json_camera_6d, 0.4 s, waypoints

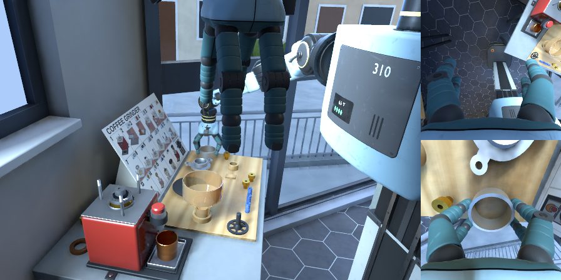R -10 43 1291, -3 91 42, -99 -7 9, 61, tips 19 -38 131, 19 39 131, -19 40 131, -19 -38 131. L 25 -31 308, -3 91 42, -17 -41 89, 112, tips 19 66 131, 19 -66 131, -19 -66 131, -19 66 131. Base. Camera 605, 3 -91 -42
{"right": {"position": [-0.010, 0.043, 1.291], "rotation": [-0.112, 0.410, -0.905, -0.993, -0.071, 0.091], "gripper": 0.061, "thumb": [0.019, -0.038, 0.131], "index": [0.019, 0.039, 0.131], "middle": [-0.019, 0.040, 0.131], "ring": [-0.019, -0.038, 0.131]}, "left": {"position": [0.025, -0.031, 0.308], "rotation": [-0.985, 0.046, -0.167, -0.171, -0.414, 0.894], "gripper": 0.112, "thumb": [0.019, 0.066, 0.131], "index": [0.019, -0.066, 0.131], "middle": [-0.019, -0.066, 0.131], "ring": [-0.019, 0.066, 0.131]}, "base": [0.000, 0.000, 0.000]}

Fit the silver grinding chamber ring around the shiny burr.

{"right": {"position": [-0.009, 0.024, 1.283], "rotation": [-0.112, 0.409, -0.905, -0.993, -0.071, 0.091], "gripper": 0.046, "thumb": [0.018, -0.013, 0.125], "index": [0.019, 0.000, 0.119], "middle": [-0.019, -0.001, 0.119], "ring": [-0.019, 0.000, 0.120]}, "left": {"position": [0.025, -0.031, 0.308], "rotation": [-0.985, 0.045, -0.168, -0.171, -0.415, 0.893], "gripper": 0.112, "thumb": [0.019, 0.066, 0.131], "index": [0.019, -0.066, 0.131], "middle": [-0.019, -0.066, 0.131], "ring": [-0.019, 0.066, 0.131]}, "base": [0.000, 0.000, 0.000]}
